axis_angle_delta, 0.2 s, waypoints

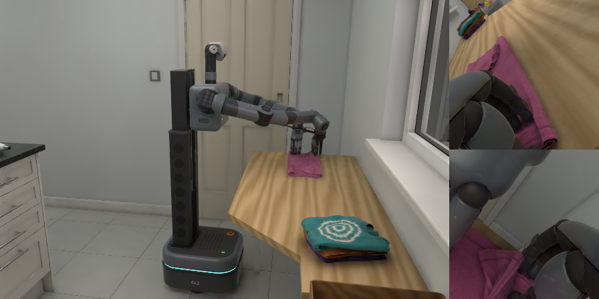R 641 124 17, 1 -5 -100, -3 100 -5, 26, tips 18 28 122, 26 70 123, 6 72 124, -15 71 121. L 519 124 19, 0 -9 -100, -1 100 -9, 29, tips 17 -25 123, 26 -69 124, 6 -72 124, -15 -69 121. Base. Camera 551 -2085 614, -19 95 -26, 98 20 0

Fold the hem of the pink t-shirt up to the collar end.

right position: 0.1 -0.3 -0.3; rotation: -0.99 0.14 0.03 0.4; gripper: 0.0; thumb: 0.3 3.3 -1.4; index: -0.2 -2.0 -0.6; middle: 0.0 -1.2 -0.3; ring: 0.0 -0.4 0.0
left position: 0.0 -0.2 -0.3; rotation: -0.80 0.57 0.20 0.2; gripper: 0.0; thumb: 0.4 -3.4 -1.3; index: -0.2 2.0 -0.6; middle: 0.0 1.2 -0.3; ring: 0.0 0.4 0.0
base: 0.0 0.0 0.0
